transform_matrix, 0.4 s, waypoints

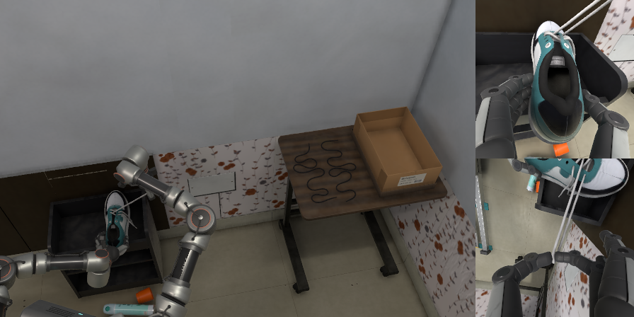R 643 -369 646, 2 -4 -100, 99 15 1, 1, tips 0 -12 129, 23 78 145, 0 7 131, -23 78 145. L 603 -184 470, 84 -34 -42, -38 -92 -1, 74, tips 0 48 145, 23 -40 147, 0 -43 147, -23 -48 147. Base. Camera -541 -318 2212, 60 -22 -77, -36 -93 -2
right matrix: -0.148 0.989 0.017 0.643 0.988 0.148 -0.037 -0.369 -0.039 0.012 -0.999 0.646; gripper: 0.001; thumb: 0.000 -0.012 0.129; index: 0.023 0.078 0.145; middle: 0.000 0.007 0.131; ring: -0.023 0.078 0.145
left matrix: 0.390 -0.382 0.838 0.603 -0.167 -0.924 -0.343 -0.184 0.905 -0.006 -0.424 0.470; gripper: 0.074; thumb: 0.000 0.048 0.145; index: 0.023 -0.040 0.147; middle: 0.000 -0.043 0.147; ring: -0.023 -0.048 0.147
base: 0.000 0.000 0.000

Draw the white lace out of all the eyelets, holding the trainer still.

right matrix: -0.022 0.999 0.040 0.627 0.998 0.024 -0.053 -0.404 -0.054 0.039 -0.998 0.684; gripper: 0.000; thumb: 0.000 -0.004 0.125; middle: 0.000 -0.007 0.122; ring: -0.023 0.077 0.145
left matrix: 0.392 -0.378 0.838 0.604 -0.168 -0.926 -0.339 -0.184 0.904 -0.008 -0.427 0.469; gripper: 0.059; thumb: 0.000 0.023 0.142; index: 0.023 -0.029 0.146; middle: 0.000 -0.028 0.145; ring: -0.023 -0.034 0.146
